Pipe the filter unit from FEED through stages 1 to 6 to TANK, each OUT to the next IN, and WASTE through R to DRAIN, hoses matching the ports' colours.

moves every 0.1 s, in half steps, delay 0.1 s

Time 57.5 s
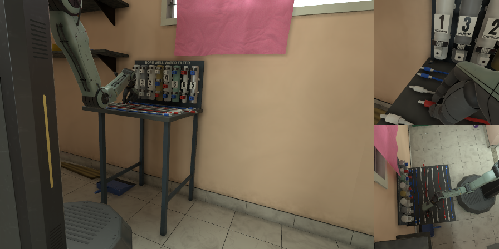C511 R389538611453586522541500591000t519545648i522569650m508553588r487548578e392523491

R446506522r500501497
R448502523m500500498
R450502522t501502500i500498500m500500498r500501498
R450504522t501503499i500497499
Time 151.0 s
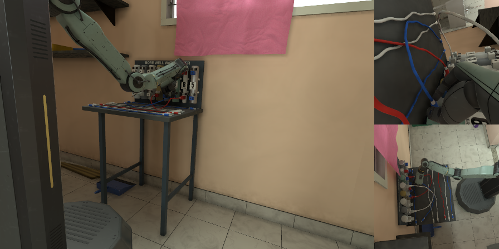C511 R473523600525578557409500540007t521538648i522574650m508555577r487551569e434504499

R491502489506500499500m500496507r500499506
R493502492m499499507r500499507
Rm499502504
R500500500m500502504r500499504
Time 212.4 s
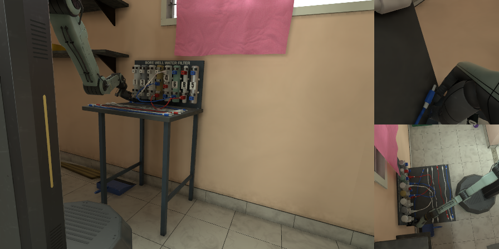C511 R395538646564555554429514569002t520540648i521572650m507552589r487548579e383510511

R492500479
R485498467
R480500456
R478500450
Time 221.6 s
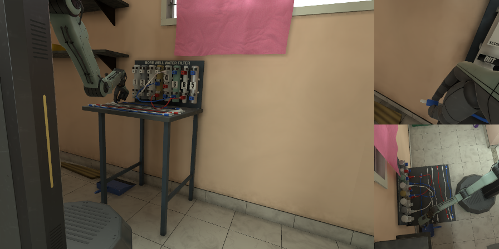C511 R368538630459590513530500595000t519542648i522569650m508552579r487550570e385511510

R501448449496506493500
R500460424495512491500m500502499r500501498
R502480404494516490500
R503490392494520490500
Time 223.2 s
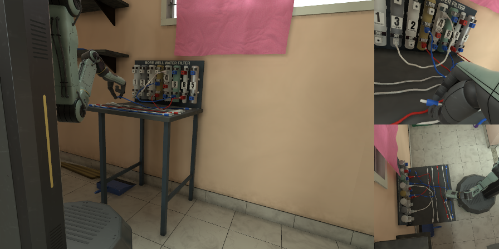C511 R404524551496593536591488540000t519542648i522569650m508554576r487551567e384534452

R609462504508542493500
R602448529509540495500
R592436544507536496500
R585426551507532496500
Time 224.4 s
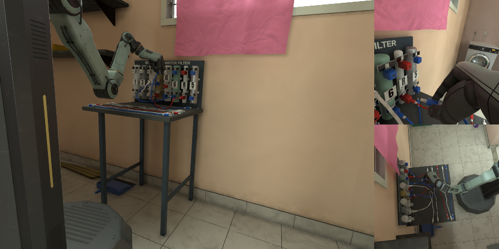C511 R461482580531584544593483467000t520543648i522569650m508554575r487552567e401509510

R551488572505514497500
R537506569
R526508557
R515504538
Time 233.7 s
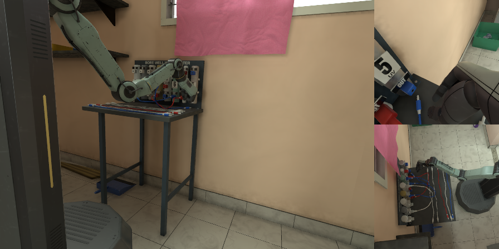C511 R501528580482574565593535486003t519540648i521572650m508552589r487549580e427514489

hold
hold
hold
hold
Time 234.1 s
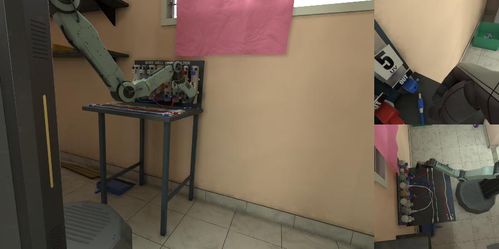C511 R501528581483574565593534486003t519540648i521572650m508552589r487549580e427514489

hold
hold
hold
R502520536t500502501i500496500
R502538568t500504501i500495500
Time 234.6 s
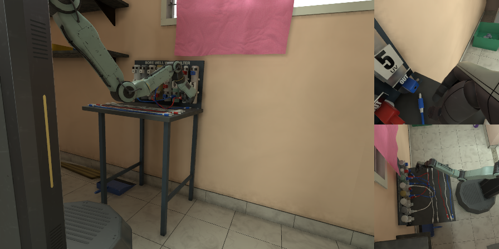C511 R501530584483574565593534486002t519540649i521572651m508552589r487549580e427513490

R501534571t500504500
R502520556t500505498i501494498r500500499
R504514539t500502500i500499500r500499500
R503514526i500501500r500499500
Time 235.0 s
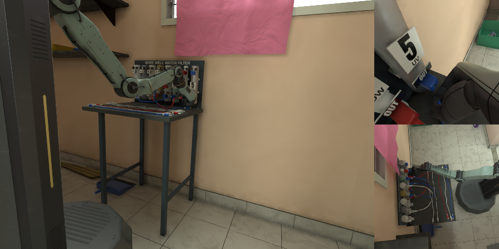C511 R502536596482574565593535486000t520546648i522565650m508552589r487548579e429508497

R502514515r500500501
R501512506r500501500
R501508495
R504502486
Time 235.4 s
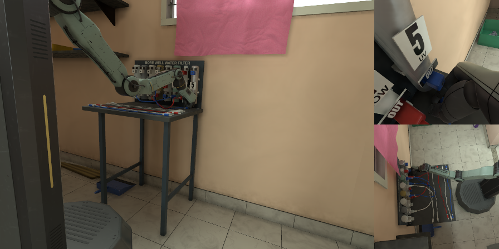C511 R503538598483574565593534486000t520545649i522567650m508552589r487549580e429507498

R504500479
R504500475
R503500466
R505500456
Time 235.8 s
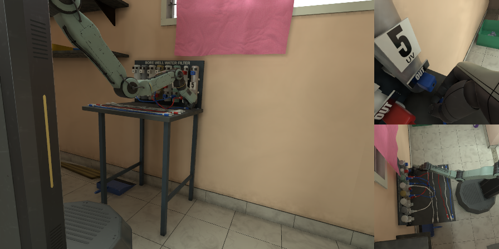C511 R503538592483574565593534485000t520545649i522567650m508552589r487549580e428510494

R506500450
R508502449
R507500452
R507500452
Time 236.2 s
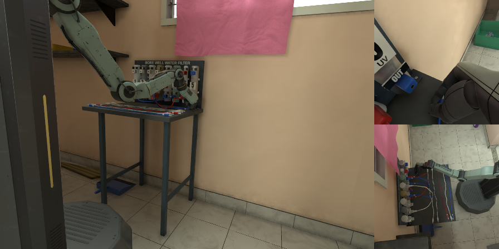C511 R505538581483574565593534485000t520545649i522567650m508552589r487549580e427515487

R506500462
R504500470
R501500481
R502500487
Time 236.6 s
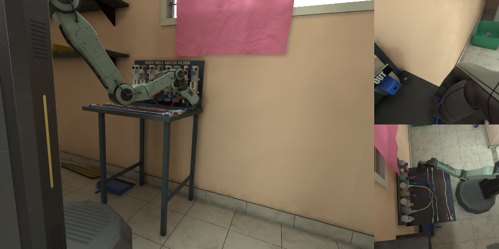C511 R506538574483574565593534485000t520545649i522567650m508552589r487549580e426517483

hold
hold
R500500500
hold
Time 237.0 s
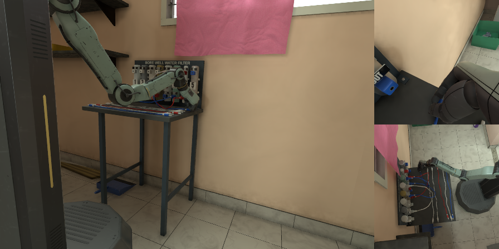C511 R506538574483574565593534485000t520545649i522567650m508552589r487549580e426517483

hold
hold
hold
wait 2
R501480497499498498500t500497499i500503500
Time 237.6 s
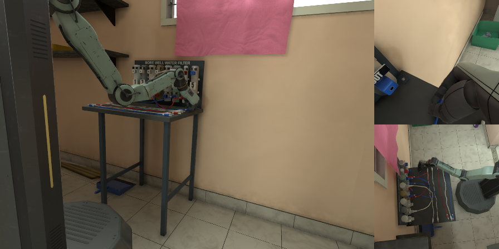C511 R506538574483574565593534485000t520545649i522567650m508552589r487549580e426517483

R503460498498494497500t500495499i499505500
R508454498491478492500t500496500
R512464497485462486500
R517476497482456480500
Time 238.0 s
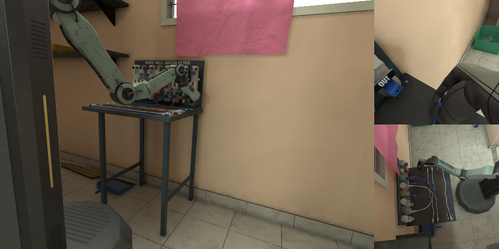C511 R507531573479578559596529495002t519541649i521571650m508552589r487549580e431514485

R517490497482454480500
R514496496482452480500
R514496496483452478500
R514498496483452478500
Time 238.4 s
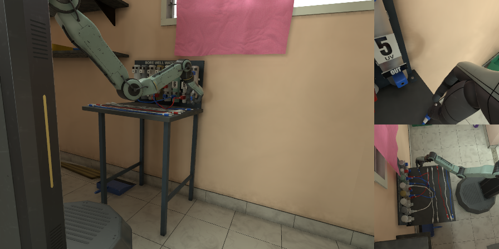C511 R510529571474589539595516526002t519541649i521572650m508552589r487549580e436509487

R512496497484452477500
R511498496484454477500
R511498496484454477500
R510498497486452476500
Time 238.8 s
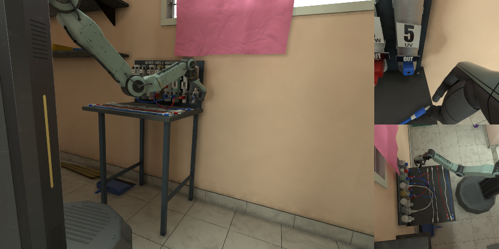C511 R513529570480596519582506557002t519541649i521572650m508552589r487549580e440505489

R510496497487452477500
R509498495486454476500
R508498493488454475500
R508498493488452475500
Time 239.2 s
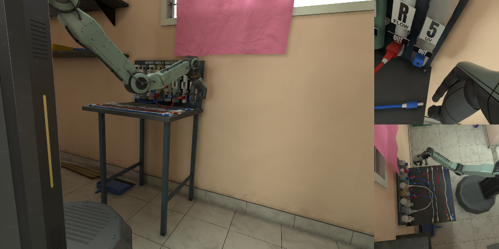C511 R516529568494600503557501582002t519541649i521572650m508552589r487549580e443503490

R508498493489456476500
R504500495494474485500
hold
R500502500500498500500
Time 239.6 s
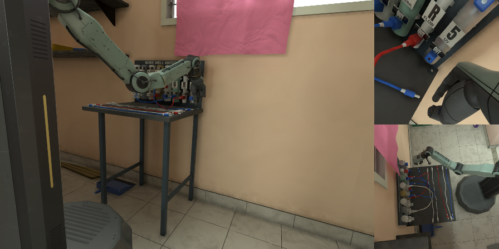C511 R518528567509600497534500594002t519541649i521572650m508552589r487549580e444502490

hold
hold
R480506509500492500500t500503500i500499500
R460512518500482500500t500504499i500498499
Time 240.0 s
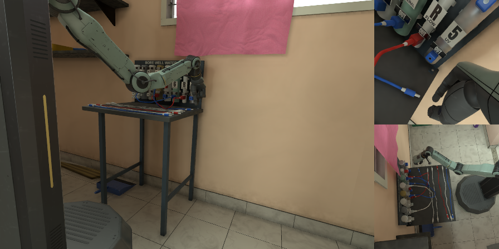C511 R518529567509600497533500595002t519541649i521572650m508552589r487549580e443503490

R451518523500480500500t501514496i502488496m500500498r500500498
R453516522500480500500t500501500i500498500m500501500r500499500
R453516522501478502500t501507498i501494499m500500499r500500499
R455518521501480502500t501509497i501492497m500500496r500500496
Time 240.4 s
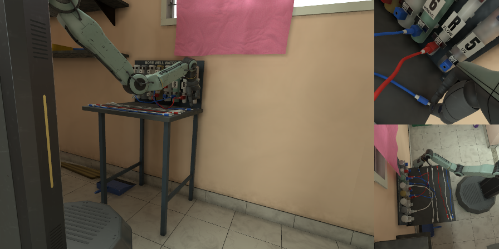C511 R507532572509600498518500598000t520548647i522566649m508553589r487548579e439505491

R464526514500488500500t500496501i500503501m500500501r500500501
R480528505
R500520500i499504502r500500503
R512510497
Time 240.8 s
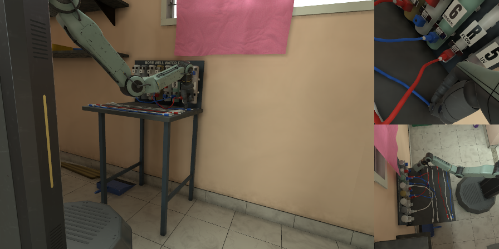C511 R501538574509600499510500599000t520545648i522568650m508553589r487548580e437507490

R519502496501504502500
R520500495499508498500
R524502493496514481500
R527504491492520463500
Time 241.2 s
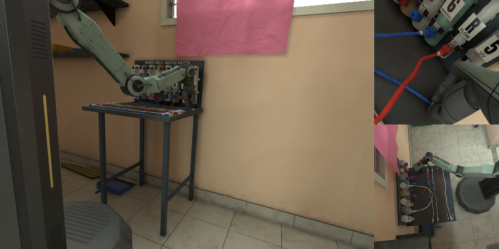C511 R505538573511599498514500599000t520544648i521569650m508553590r487548580e437507490

R529504490490522450500
R530506492488522447500
R527506494486520452500
R522506494487516461500
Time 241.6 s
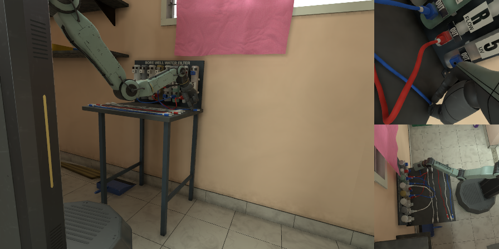C511 R513539571543589487530500595000t520544648i522568650m508553590r487548580e427514490

R516506495491510473500i500501500
R508504498493506481500
R503502498
R500502500
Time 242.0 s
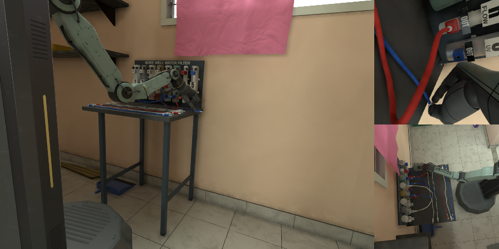C511 R517539570557579478537500593000t520544648i522569650m508553590r487548580e423515490

hold
hold
hold
R500498500t500498500i500502500
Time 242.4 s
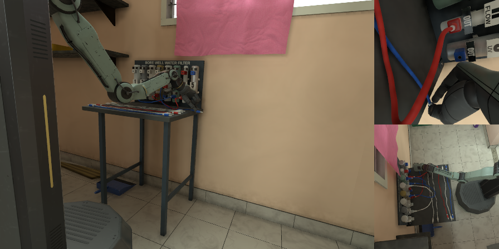C511 R517539570557579478537500593000t520544648i522569650m508553590r487548580e423515490

R502498499t500494500i499505500
R516500495501500506500t500492500i499507500
R529504490505500513500
R523510491505500513500
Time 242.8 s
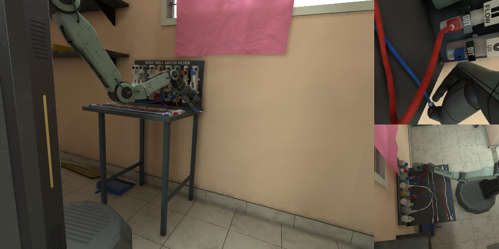C511 R519539569555581478537500593007t520538648i521575650m508553590r487548580e426514490

R509514495502500508500
R500510500502500503500
R498502501
hold
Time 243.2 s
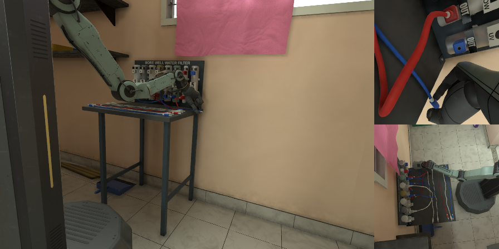C511 R521542568550584480537500593010t520536648i521576650m508553590r487548580e427513490

hold
R496500500499488498500
R491498501498478497500
R493498500499484498500
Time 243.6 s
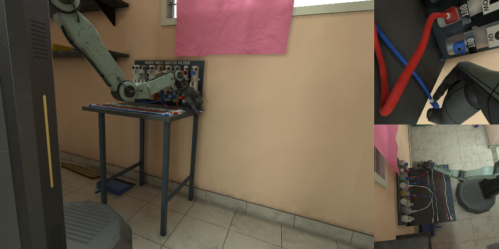C511 R520542569552584483531500595010t520536648i521576650m508553590r487548580e427514488

hold
hold
R500500500500500500500t500502500i500498500
Rt500505500i501495500
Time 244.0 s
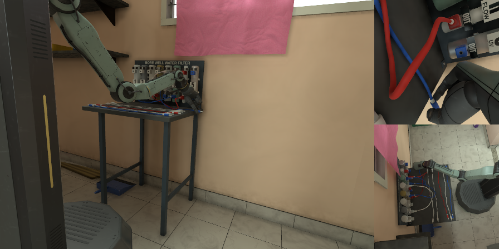C511 R519542569553583485527500596010t520536648i521576650m508553590r487548580e427514488

Ri501495500
Rt500504500i501495500
Rt500504500i500495500
Rt500499500i500499500
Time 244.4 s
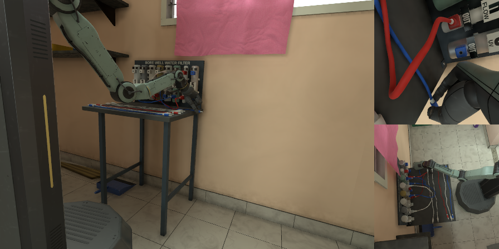C511 R519541569553583485527500596003t520540649i522571651m508553590r487548580e427514488

Rt501506498i501493497m500500498r500500498
Rt501514495i502486494m500499496r500500496
Rt502519494i503482493
Rm500500496r500500496
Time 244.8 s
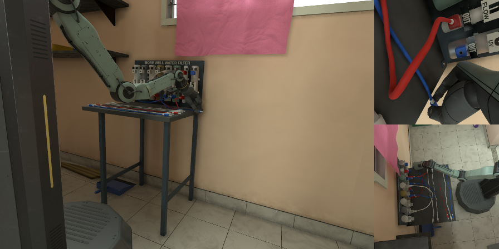C511 R519542569553583485527500596000t520541648i522569649m508552587r487548577e427514488

Rm500500496r500500497
Rm500500496r500500497
Rm500500496r500501497
R500498500
